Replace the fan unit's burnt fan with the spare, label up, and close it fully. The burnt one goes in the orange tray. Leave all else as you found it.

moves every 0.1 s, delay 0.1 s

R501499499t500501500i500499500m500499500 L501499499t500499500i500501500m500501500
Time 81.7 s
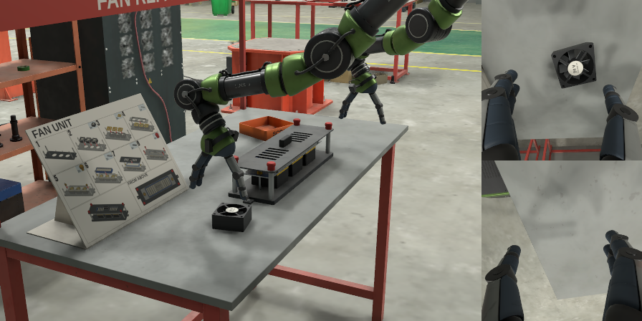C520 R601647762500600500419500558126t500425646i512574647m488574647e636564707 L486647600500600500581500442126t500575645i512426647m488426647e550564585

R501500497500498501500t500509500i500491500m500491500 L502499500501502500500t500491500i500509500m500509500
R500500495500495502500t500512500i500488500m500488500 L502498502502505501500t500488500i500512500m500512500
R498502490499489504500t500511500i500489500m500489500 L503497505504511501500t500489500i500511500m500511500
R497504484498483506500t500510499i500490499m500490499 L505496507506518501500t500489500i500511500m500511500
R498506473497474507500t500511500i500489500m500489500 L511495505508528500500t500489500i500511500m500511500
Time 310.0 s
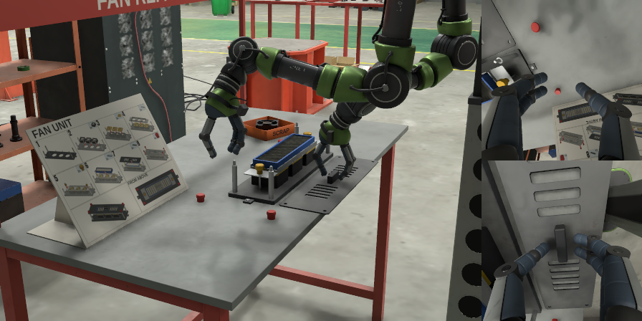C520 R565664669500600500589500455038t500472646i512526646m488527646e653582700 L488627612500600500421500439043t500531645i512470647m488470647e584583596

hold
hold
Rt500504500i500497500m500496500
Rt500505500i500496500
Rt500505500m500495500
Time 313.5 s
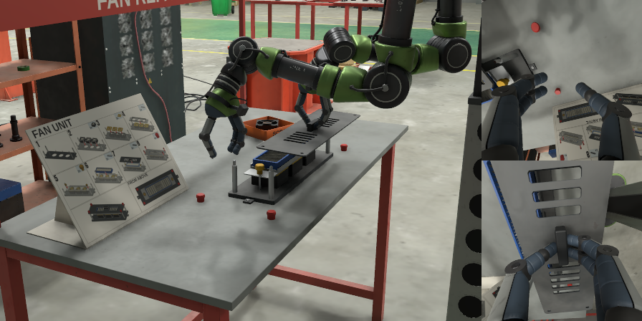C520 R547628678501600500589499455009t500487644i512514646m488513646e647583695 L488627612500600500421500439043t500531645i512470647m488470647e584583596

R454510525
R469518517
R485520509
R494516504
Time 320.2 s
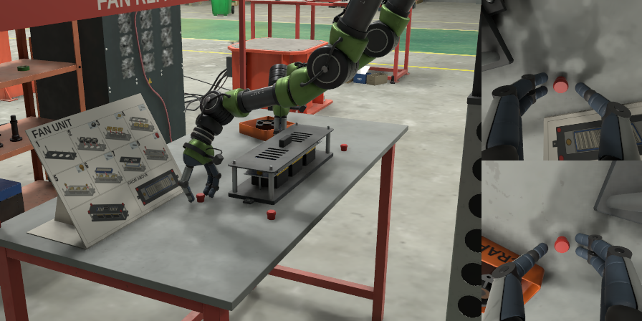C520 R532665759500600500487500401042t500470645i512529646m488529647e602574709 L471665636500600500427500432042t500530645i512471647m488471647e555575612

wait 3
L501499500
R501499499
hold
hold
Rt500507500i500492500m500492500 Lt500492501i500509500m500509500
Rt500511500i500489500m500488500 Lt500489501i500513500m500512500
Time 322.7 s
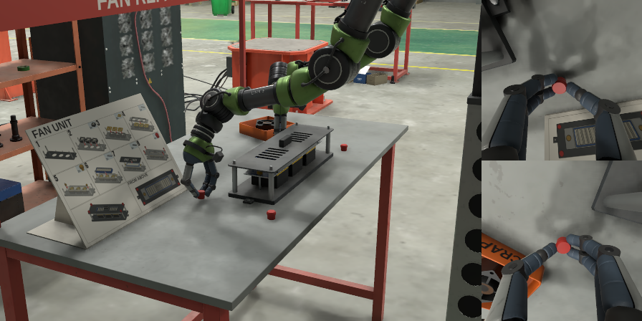C520 R532663759500600500487500401013t500485643i512515646m488515646e603574709 L471663636500600500427500432013t500514644i512485646m488484646e556576611

R501452500 L501451499
R502447499 L503446500
R505445493 L511445504t500479490m500521491
R510449485 L522449508
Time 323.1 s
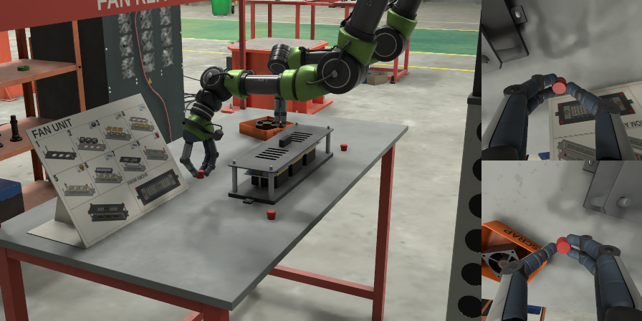C520 R532647759499600501487500401013t500485643i512515646m488515646e607576707 L471647636499600500427500432013t500514644i512485646m488484646e560577609

R518462471 L538464513
R525478460 L550480516
R528491457 L553493517
R525498461 L546498516
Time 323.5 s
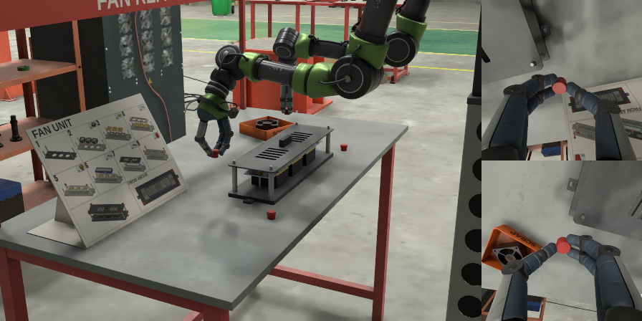C520 R537635750499600501487500401013t500485643i512515646m488515646e615579702 L483636641499600500427500432013t500514644i512485646m488484646e568580607

R517502473 L532503511
R509506485 L518506507
R504506493 L508507503
R502505497
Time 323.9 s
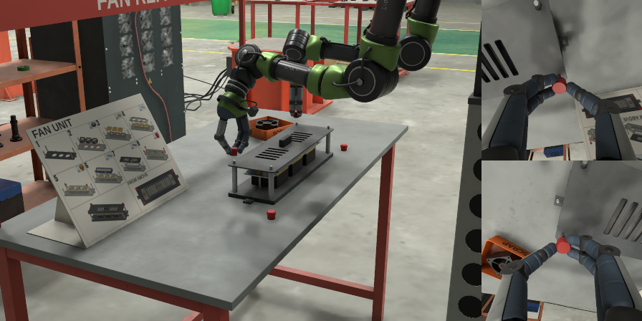C520 R543636741499600501487501401013t500485643i512515646m488515646e623582698 L493636644499600500427499432013t500514644i512485646m488484646e575582605

L502502500
hold
hold
hold
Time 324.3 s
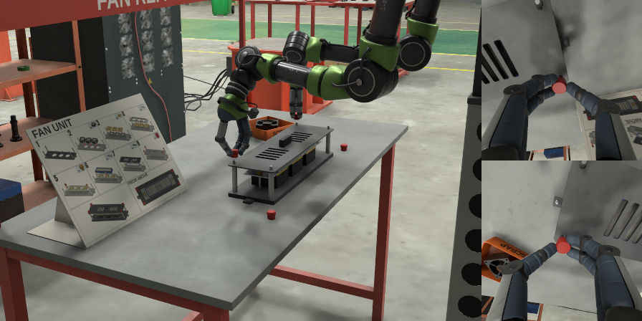C520 R543637741500600500487500401013t500485643i512515646m488515646e624582697 L494637645500600500427500432013t500514644i512485646m488484646e576582604

hold
hold
R500503500 L500502500
R500506500 L501505500500501500500
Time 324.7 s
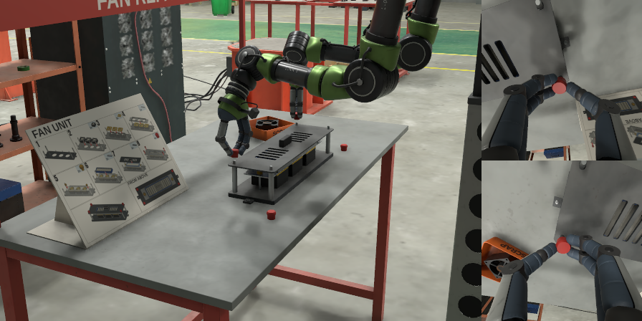C520 R543637741500600500487500401013t500485643i512515646m488515646e624582697 L494638645500600500427500432013t500514644i512485646m488484646e576582604

R501509500 L501508500
R501509500t500519492i500480491 L501509500
R501509500 L501509499
R501508499 L501508499
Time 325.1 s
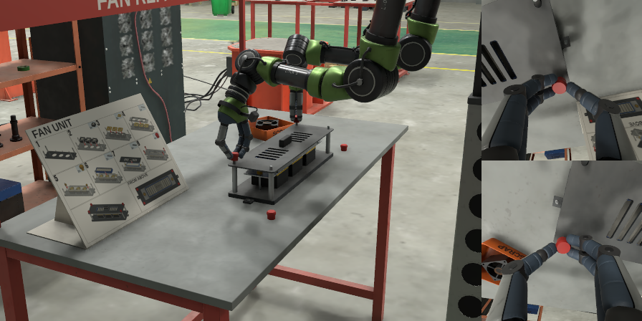C520 R543640741500600500487500401013t500485643i512515646m488514646e624582697 L494640645500600500426500433013t500514644i512485646m488484646e576582604

R501506499
R501503499 L501503499t500480491i500521491
hold
hold
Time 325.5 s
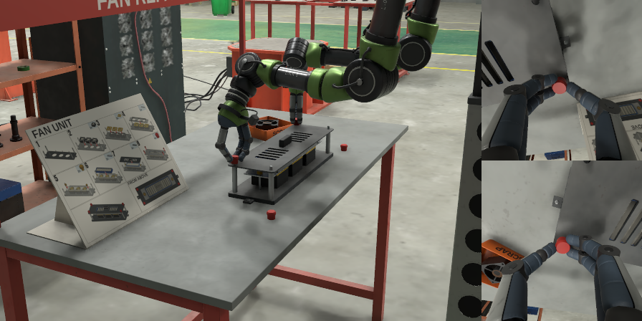C520 R543642741500600500487500401013t500484644i512515646m488514646e624582697 L494642645500600500426500433013t500514644i512485646m488484646e576582604

hold
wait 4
R501502499 L501502499
R501503499 L501504499
R501505499 L501506499
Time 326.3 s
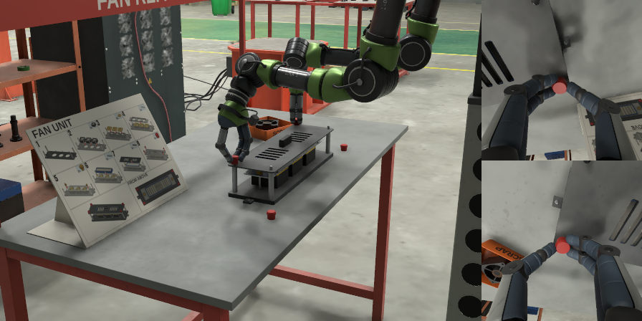C520 R543642741500600500487500401013t500484644i512515646m488514646e624582697 L494642645500600500426500433013t500515644i512485646m488484646e576582604

R501506499 L501506499
L500506499
hold
R500502499 L501503499
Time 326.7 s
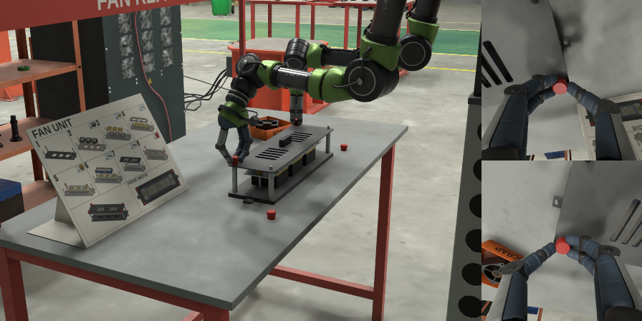C520 R543642741499600500487500401013t500484644i512514645m488514645e623581697 L494643645500600500426500433013t500515644i512486646m488485645e575582605

R500500499 L501501499
R500498499 L501499499
R500497499 L501497499
R501497499
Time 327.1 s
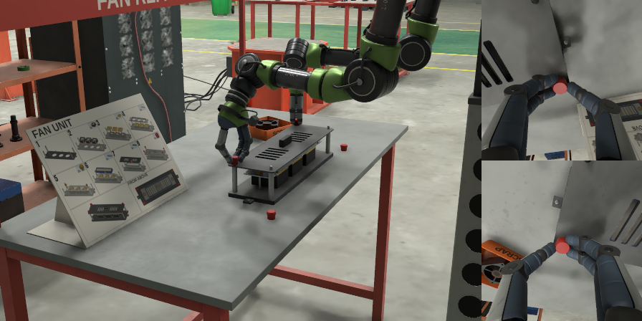C520 R543642741500600500487500401013t500484644i512514645m488513645e623582698 L494643645500600500426500433013t500515644i512486646m488485645e575582605

Rt500521490i500482492
R501497499500500500500
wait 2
R500497499t500516493i500486494m500487494 L501497499t500483493i500515494m500515494
R500494499t500506498i500495498m500496498 L501495499t500494498i500505498m500505498
R500485499t500499500i500501500m500501500 L501485499t500501500i500499500m500499500
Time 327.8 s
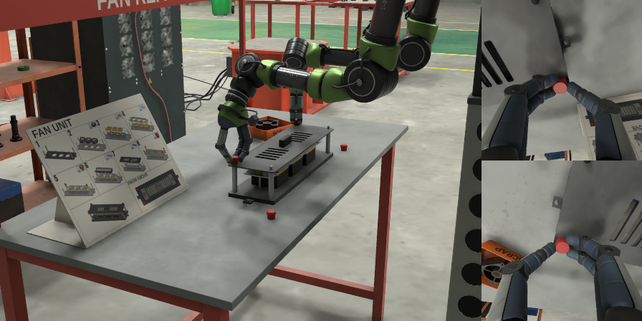C520 R543642741500600500487500401013t500483644i512514645m488513645e624582697 L494642645500600500426500433013t500516645i512486646m488485646e576582604

R501473499t500498500i500502500m500502500 L501473498t500502500i500498500m500498500
R507461499t500497500i500503500m500503500 L504460493500497501500t500503500i500497500m500497500
R517458500t500491501i500509501m500511501 L510457485500493500500t500509500i500490500m500491500
R535468502t500490501i500512501m500513501 L520467468500485500500t500512500i500488500m500489500
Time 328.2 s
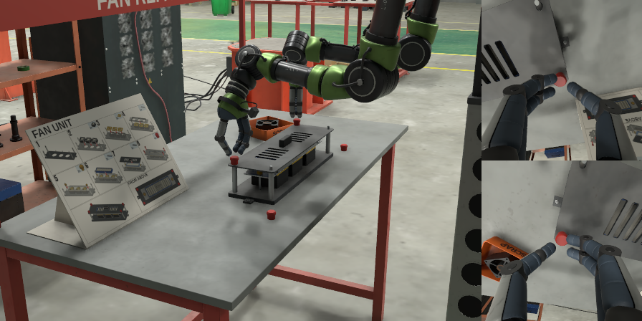C520 R543635741500600500487500401017t500482644i512516645m488515646e624582697 L494635644500600500427500432017t500518645i512484646m488483646e576582604

R554482503t500491501 L530481452500478500500i500490500
R568494504 L538494439500473500500m500494501
R573499503i500503500m500503500 L541499434500471500500i500497501
R571505503i500502500 L541503434499471499500t500501501
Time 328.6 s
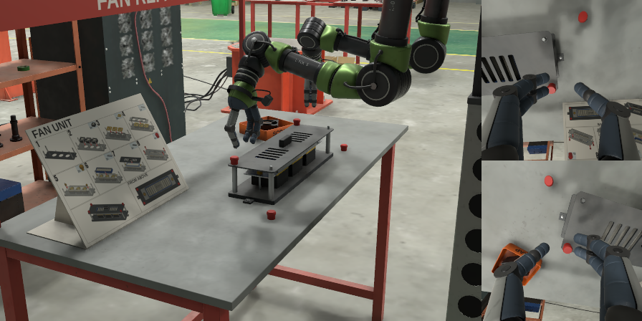C520 R558627742500600500487500401039t500472645i512527646m488527647e636583694 L502627631499600500443500418039t500529645i512473646m488472646e584583598

R565514503t500499500 L537509438499472499500i500499500
R548529503 L529524451499478499500
R531542502 L520540466499484500500
R516552501 L512552481499491500500
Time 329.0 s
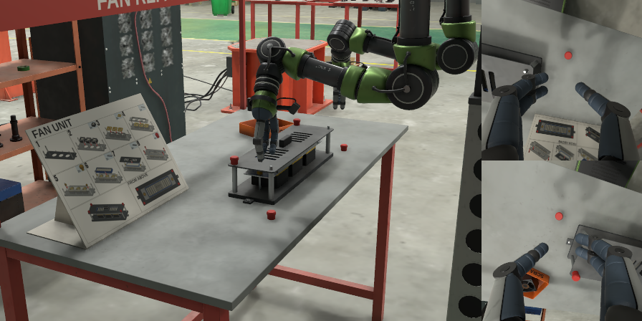C520 R579631744499600500487500401041t500470645i512529646m488529647e653582685 L515630611499600500471500404042t500530646i512471647m488471647e597583590

R507555500 L506557491
R503551500 L502554497
R501543499 L501547499
R501531499 L501535500
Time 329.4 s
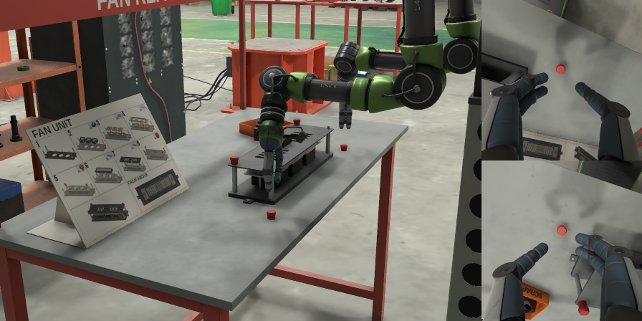C520 R583648744500600500487500401042t500470645i512529646m488529647e655582684 L517647606500600500478499402042t500530646i512471646m488471647e600582590

R501521499 L501523500
R501512499 L501513500
R501506500 L501507499
R500502500
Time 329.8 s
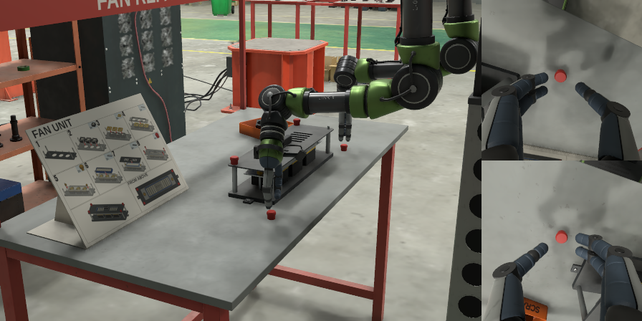C520 R583657744500600500487500401042t500470645i512529646m488529647e654582684 L517657606500600499478499402042t500530646i512471646m488471647e599583590

hold
hold
R501500499
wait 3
R501508500 L502508501501500500500
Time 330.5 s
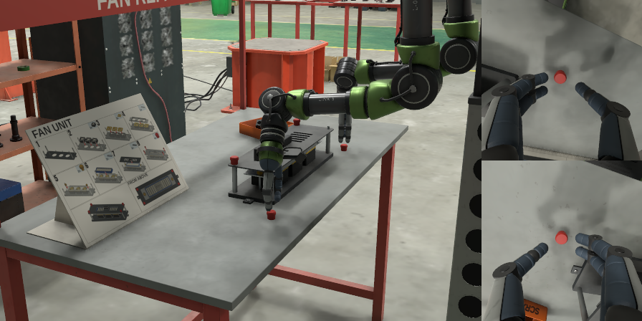C520 R583658744500600500487500401042t500470645i512529646m488529647e654582684 L517658606500600499478499402042t500530646i512471646m488471647e599583590

R501516500 L502517502
R501521499 L502521502
R501519499 L501519501
R501512499 L500512500
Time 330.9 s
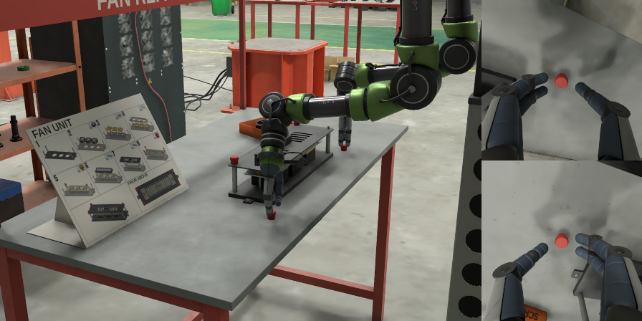C520 R583662744500600500487500401042t500470645i512529646m488529647e653582685 L518662606500600500478500402042t500530646i512471646m488471647e598583591

R501506499500499500500
L501501499500500500500
hold
hold
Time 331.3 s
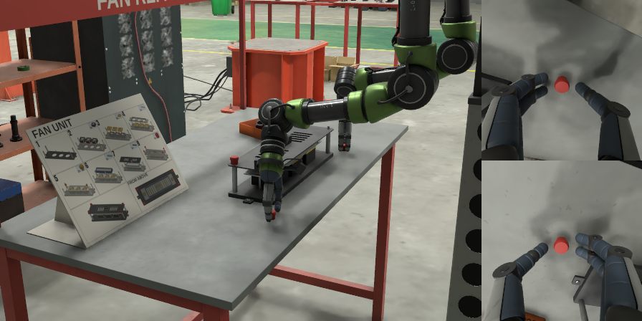C520 R583665744500600500487500401042t500470645i512529646m488529647e652582685 L517665607500600500478500402042t500530646i512471646m488471647e597583591

L501500500
Rt500508500i500492500m500492500 Lt500491500i500508500m500509500
Rt500512500i500488500m500488500 Lt500487500i500512500m500512500
Rt500512500i500488500m500488500 Lt500487500i500512500m500513500
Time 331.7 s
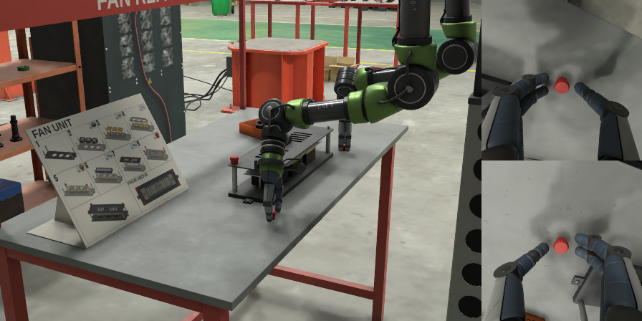C520 R583665744500600500488500401035t500473646i512526647m488526647e652582685 L518666607500600500478500402035t500526646i512474646m488474647e597583591

Rt500511500i500488500m500488500 Lt500494500i500511500m500511500
Rt500506498i500495499m500495499 Lt500494500i500505500m500506500
Rt500514494i500490496m500489496 Lt500497499i500501500m500502499
Rt500523488i500483492m500483492 Lt500487495i500506498m500507497
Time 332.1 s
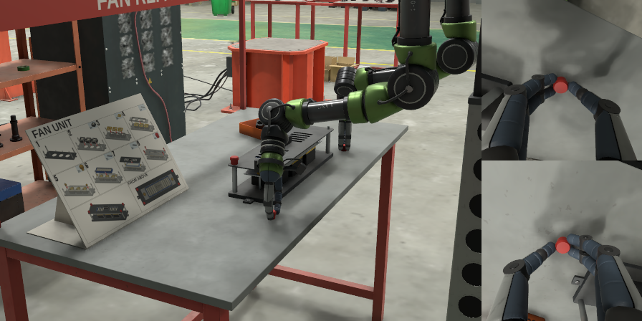C520 R583665744500600500488500401016t500483646i512516647m488516647e652582685 L518665607500600500478500402017t500518647i512484647m488484648e597583591

Rt500524487i500482491m500481491 Lt500479490i500513494m500515493
Ri500481492m500480491 Lt500477488i500517492m500519492
R501499500t500522489 Li500518492m500520491
Lt500477488i500520491m500522490
